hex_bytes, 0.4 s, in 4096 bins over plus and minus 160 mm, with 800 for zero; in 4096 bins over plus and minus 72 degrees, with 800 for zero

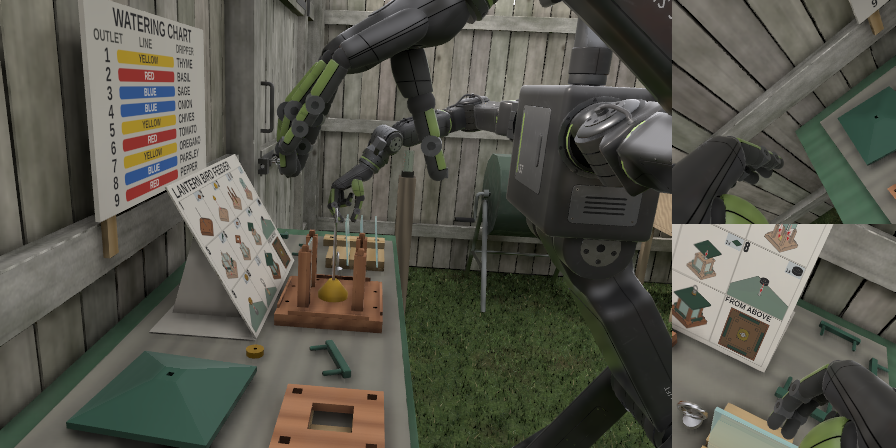R 42 325 1274, 6 96 -29, -99 9 8, 15, tips 15 32 124, 24 62 126, 7 62 125, -10 40 66, -21 39 59. L 27 62 427, 0 100 0, 100 0 -8, 96, tips 15 12 123, 21 -106 124, 4 -106 125, -13 -107 122, -28 -104 102. Base. Camera 1271, 1 26 97, 100 -4 0

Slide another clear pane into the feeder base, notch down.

7F680780D800800800F2C80083B7FF8097B97FE8007BF800800800800800800800800800800800800800000800800800800800800800800800800800800800800800800800800
